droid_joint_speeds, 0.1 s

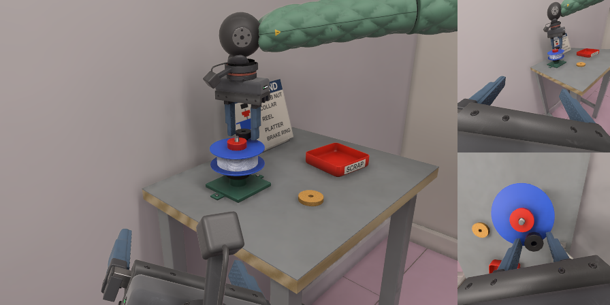R joints -63 145 64 81 -67 84 -55, 903 -239 115, 0 0 -100, 100 7 0, 50. L joints 27 33 0 139 -121 70 -19, 655 214 169, 75 -64 -17, -64 -63 -44, 110. Torso joints 459. Camera 417 439 418, 57 -73 -39, -80 -60 -4

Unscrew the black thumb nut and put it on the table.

[-0.01, 0.00, 0.00, 0.00, 0.00, 0.00, 0.00, 0.74, 0.00, 0.00, 0.00, 0.00, 0.00, 0.00, 0.00, 0.00, 0.000]
